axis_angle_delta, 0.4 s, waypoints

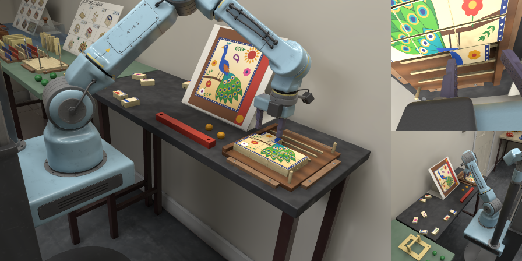R 463 -379 56, 1 0 -100, 0 100 0, 58. Base. Camera -249 -792 443, 63 64 -45, 73 -68 4

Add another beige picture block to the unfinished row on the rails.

position: -3.6 15.1 1.9; rotation: -0.07 0.06 1.00 12.5; gripper: 6.4
base: 0.0 0.0 0.0
